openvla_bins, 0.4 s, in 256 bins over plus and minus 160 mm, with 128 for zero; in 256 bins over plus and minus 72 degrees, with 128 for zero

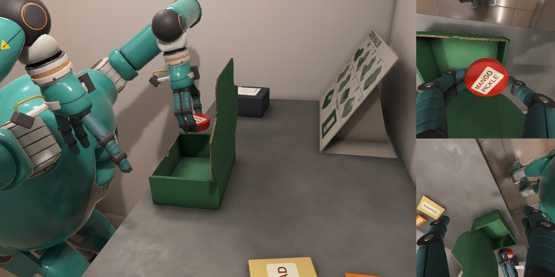R -187 26 577, 27 80 54, -73 -20 66, 126, tips 0 -75 145, 12 74 146, -12 74 147. L -35 -49 855, 24 88 40, 22 -46 86, 68, tips 0 45 145, 12 -40 147, -12 -40 146. Base. Camera 1321, -7 -89 -44

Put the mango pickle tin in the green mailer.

128 128 128 128 128 128 255 128 128 128 128 128 128 128 128 128 129 156 86 128 128 128 107 128 128 128 128 128 128 128 128 128 128 128 128
